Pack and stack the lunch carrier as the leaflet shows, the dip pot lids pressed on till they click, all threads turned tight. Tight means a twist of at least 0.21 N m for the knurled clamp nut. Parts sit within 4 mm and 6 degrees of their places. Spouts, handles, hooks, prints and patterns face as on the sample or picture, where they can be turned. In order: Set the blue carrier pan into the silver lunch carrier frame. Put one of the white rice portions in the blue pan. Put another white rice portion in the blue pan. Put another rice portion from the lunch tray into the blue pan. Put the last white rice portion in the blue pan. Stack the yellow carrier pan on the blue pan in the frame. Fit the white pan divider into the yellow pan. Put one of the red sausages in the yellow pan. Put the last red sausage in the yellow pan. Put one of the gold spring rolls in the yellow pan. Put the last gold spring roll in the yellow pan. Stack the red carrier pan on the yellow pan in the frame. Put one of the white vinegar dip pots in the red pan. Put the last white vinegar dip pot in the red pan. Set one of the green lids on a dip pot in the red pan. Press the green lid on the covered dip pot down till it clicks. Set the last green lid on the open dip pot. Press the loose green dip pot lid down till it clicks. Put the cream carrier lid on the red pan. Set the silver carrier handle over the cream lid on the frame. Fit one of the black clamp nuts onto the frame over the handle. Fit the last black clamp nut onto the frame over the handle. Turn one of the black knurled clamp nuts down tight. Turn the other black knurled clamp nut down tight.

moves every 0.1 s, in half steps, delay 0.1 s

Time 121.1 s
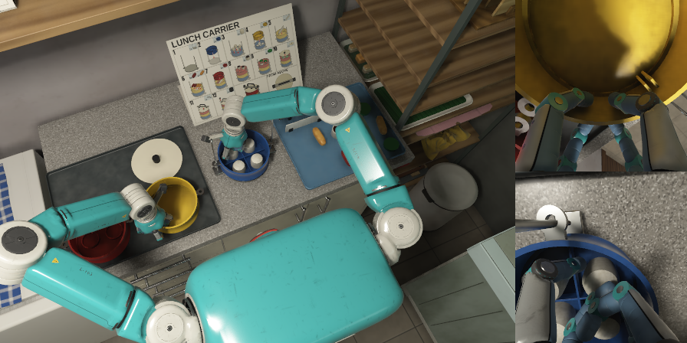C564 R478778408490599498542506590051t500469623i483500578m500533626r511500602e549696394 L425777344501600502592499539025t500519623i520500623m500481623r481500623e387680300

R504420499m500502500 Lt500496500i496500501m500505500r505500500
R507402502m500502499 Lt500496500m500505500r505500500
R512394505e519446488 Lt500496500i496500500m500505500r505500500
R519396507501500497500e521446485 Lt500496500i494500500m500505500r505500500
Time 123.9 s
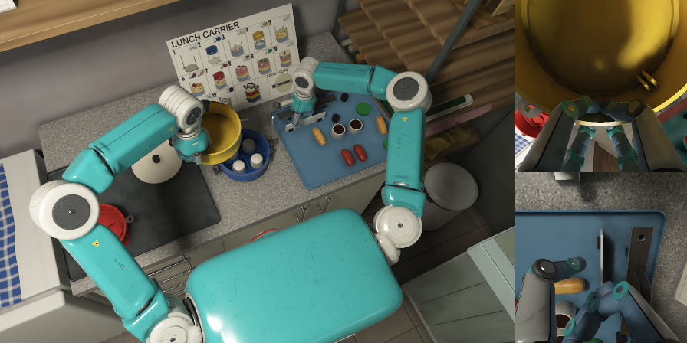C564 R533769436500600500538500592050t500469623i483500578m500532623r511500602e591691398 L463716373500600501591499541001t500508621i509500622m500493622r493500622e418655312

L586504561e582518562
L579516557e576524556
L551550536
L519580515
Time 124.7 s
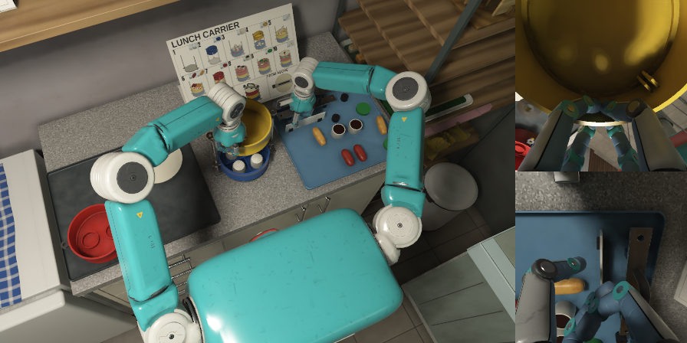C564 R533769436500600500538500592050t500469623i483500578m500532623r511500602e591691398 L481735387500600501591499541001t500508621i509500622m500493622r493500622e437664332

hold
hold
L501496497
hold
L501496497502500499500
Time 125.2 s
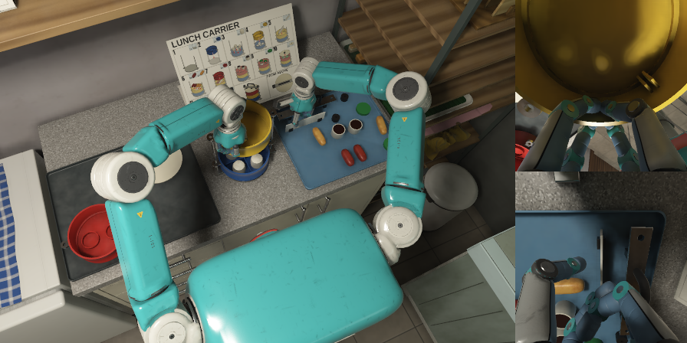C564 R533769436500600500538500592050t500469623i483500578m500532623r511500602e591691398 L482736387501600501591499541001t500508621i509500622m500493622r493500622e437665332

hold
Rt500510500i532500543m500491500r470500522 L501500497
Rt500503499i536500545m500497499r471500521 L501508497504500499500
Rt500506498i533500538m500491497r480500514 L501514496
Rt500506500i524500516m500494500r490500504 L499512496
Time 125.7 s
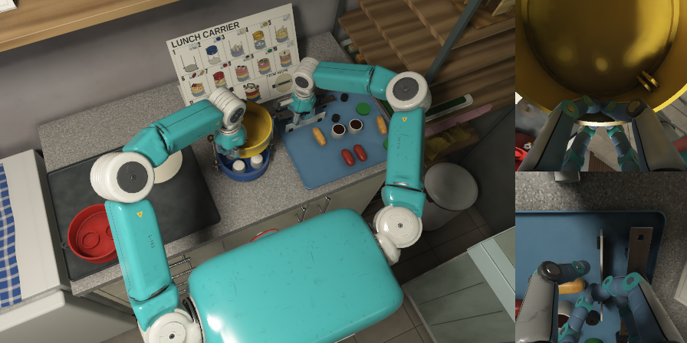C564 R533769436500600500538500592040t500474623i504500615m500527623r487500621e591691398 L482737387501600502591498541001t500508621i509500622m500493622r493500622e436665332

Rt500504501i510500504m500497501 L499510498t500472476m500540451
Rt500504500m500498501 L500510500
Ri500500499r499500500 L501506497
Rt500501500i501500500m500497500r499500500 L501500497
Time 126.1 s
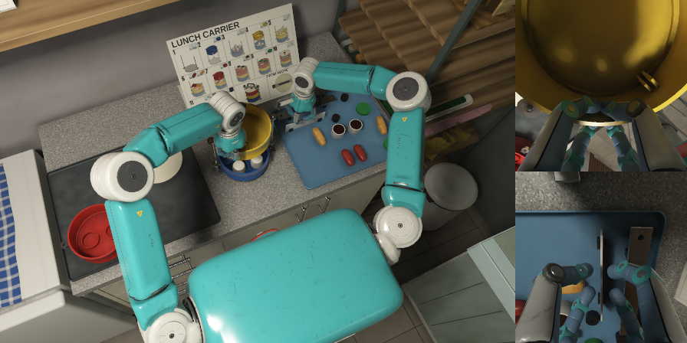C564 R533769436500600500538500592030t500479623i519500623m500523623r481500623e591691398 L481741387501600502591498541001t500508621i509500622m500493622r493500622e436666333

Rm500497500
L501496497501500497500
hold
hold
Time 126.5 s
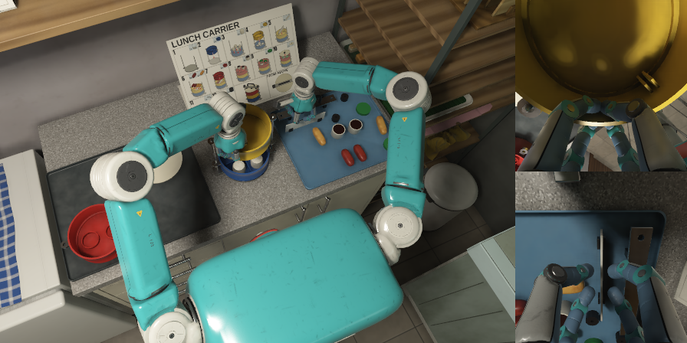C564 R533769436500600500538500592027t500480623i519500623m500520623r481500623e591691398 L482741387502600502591497541001t500508621i509500622m500493622r493500622e436667333

R507508502 L499516498
R514520504 L499538498
R511532503e497512505 L499556498e507520517
R504534501 L501564497
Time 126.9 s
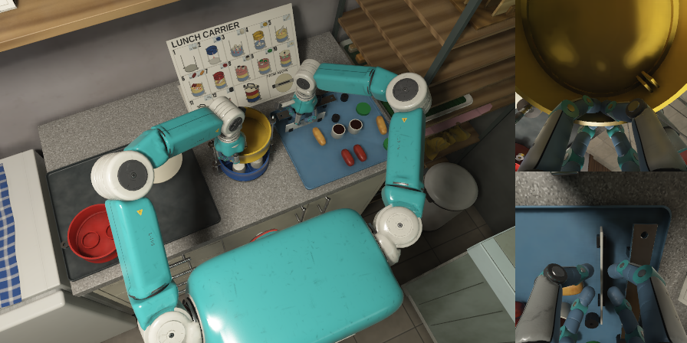C564 R535773437500600500538500592027t500480623i519500623m500520623r481500623e591692398 L481747387502600502591497541001t500508621i509500622m500493622r493500622e435668334

R502526499 L499562498
R501518497 L499556498
R499508498 L499540498
L499524496t500473477m500540449
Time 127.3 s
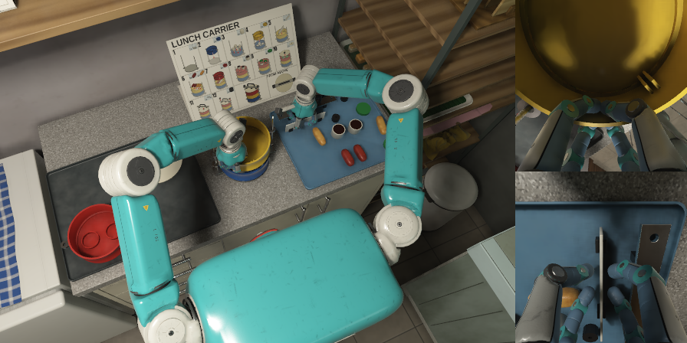C564 R535779437500600500538500592027t500480623i519500623m500520623r481500623e591695399 L482761387502600502591497541001t500508621i509500622m500493622r493500622e436674338

L499512498
L499510498
L501504497
hold
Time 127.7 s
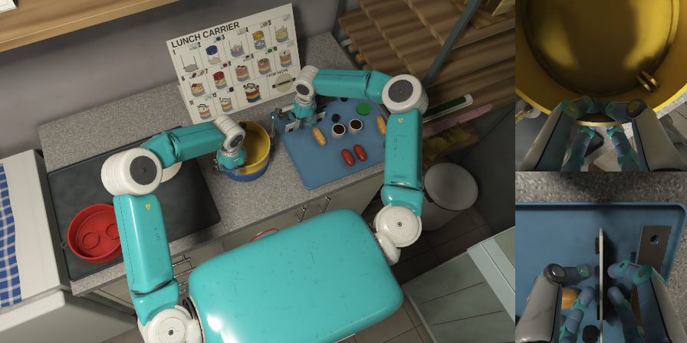C564 R535779437500600500538500592027t500480623i519500623m500520623r481500623e590695399 L482764387502600502591497541001t500508621i509500622m500493622r493500622e437676339

hold
Rt500504500i496500500m500496500r504500500 L499500498500500500500t500478484i465499467m499535465r535499467
Rt500505500i495500500m500495500r505500500 L499498498t500492495i485500491m500515490r514500491
Rt500505500i495500500m500495500r505500500 Lt500501500i501500500m500499500r499500500
Rt500505500i495500500m500495500r505500500 Lt500502500i502500500m500498500r498500500
Rt500505500i495500500m500495500r505500500 Lt500503500i503500500m500497500r497500500
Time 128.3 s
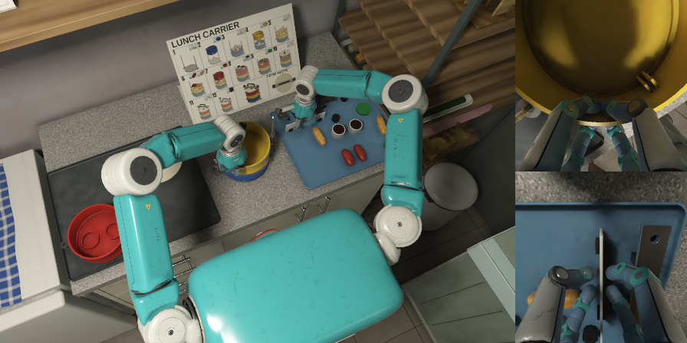C564 R535779437500600500538500592018t500484623i516500623m500516623r485500623e590695399 L481764387502600502591497541004t500509622i509500623m500492623r492500623e437676339

Rt500505500i495500500m500495500r505500500 L501496497t500503500i504500500m500496500r497500500
Rt500505500i494500500m500494500r505500500 L501476497t500510501i510500500m500489500r489500500
Rt500505500i494500500m500494500r506500500 L501450497t500512501i511500500m500489500r488500500
Rt500500499i499500500m500498500r504500500 L501422497t500508501i507500500m500492500r492500500
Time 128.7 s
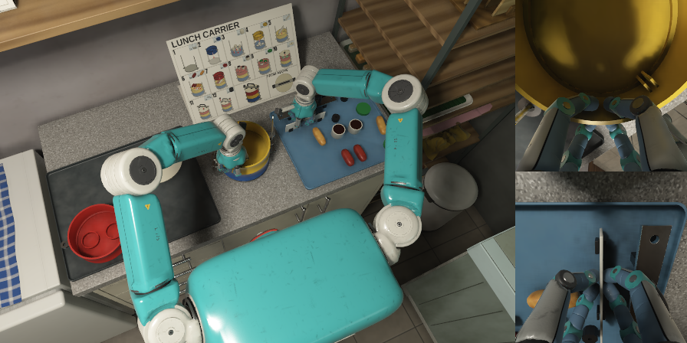C564 R535779437500600500538500592008t500490624i511500624m500511624r489500624e590695399 L481762387502600502591497541014t500514622i514500623m500487623r487500623e436675339

R501494497t500504497i494500496m500494496r506500496 L499404496t500501500m500497500e497456471
R502474499t500507495i489500493m500489493r510500493 L478412484
R499446498t500510495i485500491m500486491r513500491 L456434467i499500500
R497416497500498500500i487500492 L431464454
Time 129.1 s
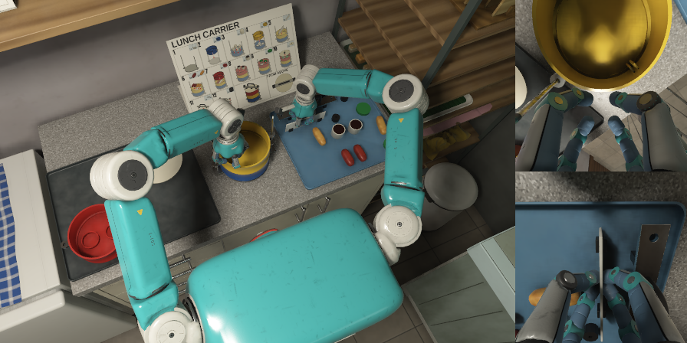C564 R535777437500600500539500592005t500491623i509500623m500509623r491500623e591694399 L480745385502600503591497541028t500521623i521500623m500479623r479500623e434667333

R496398495500496500500t500508496m500488493e507454483 L416486444
R494390494500492500500i488500493e502448480 L413496441498500501500
R490388488500488500500 L413498441
R482390483500484500500 L413498441
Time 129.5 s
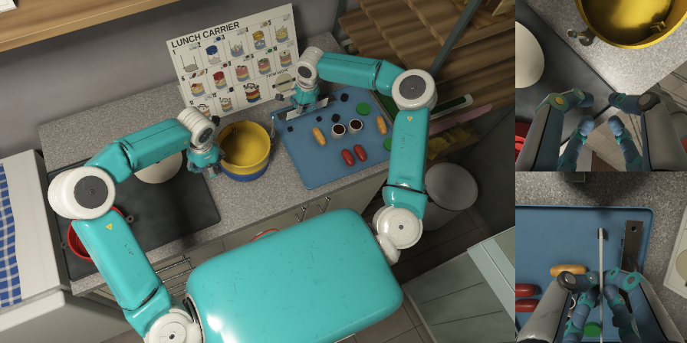C564 R534757436500600500535500594003t500492623i508500623m500508623r492500623e592685395 L463740374502600503591497541027t500520623i520500623m500479623r479500623e419662321

R475394479500476500500 L413498441e434498430
R463402470500464500500 L413496441e440502427
R454410460499452498500 L413496441e438510423
R440426449499440498500 L413498441e442516422
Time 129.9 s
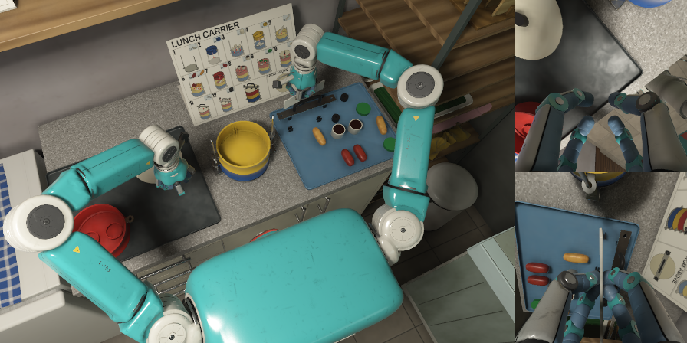C564 R529734432500600500517500599003t500492623i508500623m500508623r492500623e590676392 L443741362502600503591497541027t500520623i520500623m500479623r479500623e403661305

R430444442500430500500 L413498443e448520420
R424468436500420500500 L413496443e451528417
R419488433500416500500 L413496443498502501500e456532413
R419508433500416500500 L413500443e461538416
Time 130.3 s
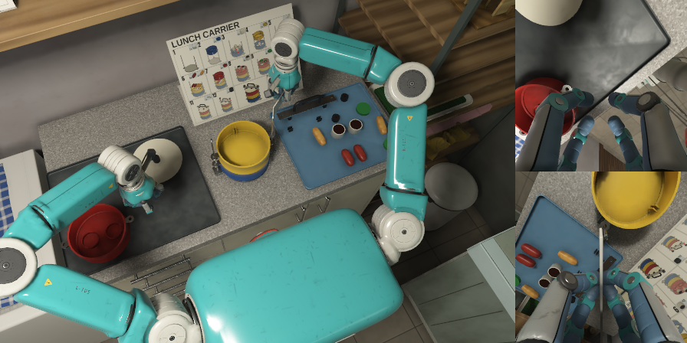C564 R514722420500600500465500594003t500492623i508500623m500508623r492500623e581672390 L424741350501600503591498541027t500520623i520500623m500479623r479500623e391666287

R421524434500418500500 L413502443e463548415
R429544440500426500500 L413506443e466558418
R438564448500436500500 L414510445e476556422
R455584462500454500500 L414518447e486550427
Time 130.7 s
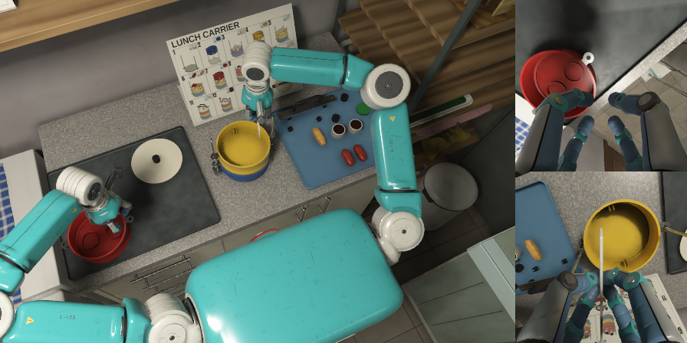C564 R497728406500600500418500557003t500492623i508500623m500508623r492500623e569675391 L404742337501600502591498541027t500520623i520500623m500479623r479500623e383677268

R474590477501472502500 L419526448500502500500e492546433
R488574489501486502500 L424540450e494546441
R496550495 L431554454
R501530497500500500500 L443570463501500502500
